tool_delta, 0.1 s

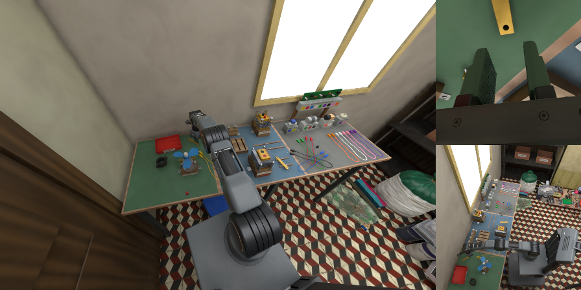R -126 706 680, 0 100 0, 53 0 85, 32. Base. Camera 763, 0 75 67, 100 0 0

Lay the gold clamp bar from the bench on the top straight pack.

R500500511501501500493 B500500500
